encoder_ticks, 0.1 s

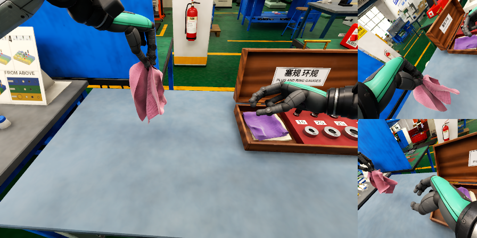R joints 85 84 -84 115 137 -30 14, 487 -179 174, -11 86 -50, 99 12 -1, 26, tips 15 26 124, 23 68 125, 6 67 125, -10 40 66, -22 39 59. L joints 90 53 -59 109 77 -67 19, 550 115 266, 19 -12 -97, -79 57 -22, 0, tips 15 -37 126, 24 -50 126, 4 -49 126, -10 -43 56, -22 -42 51. Torso joints 229. Base. Head 4 36. Camera 149 6 444, 72 6 -70, 7 -100 -1
3016,3001,1092,3351,3602,1701,2207,26,15,26,124,23,68,125,6,67,125,-10,40,66,-22,39,59,3074,2651,1376,3290,2923,1280,2269,0,15,-37,126,24,-50,126,4,-49,126,-10,-43,56,-22,-42,51,229,0,0,2048,2094,2457

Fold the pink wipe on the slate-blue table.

3016,3002,1092,3351,3602,1701,2207,27,15,26,124,23,67,125,6,67,125,-10,40,66,-21,39,59,3099,2627,1382,3317,2909,1249,2326,0,17,-60,117,21,-39,122,5,-38,120,-10,-42,57,-21,-42,51,229,0,0,2048,2094,2457
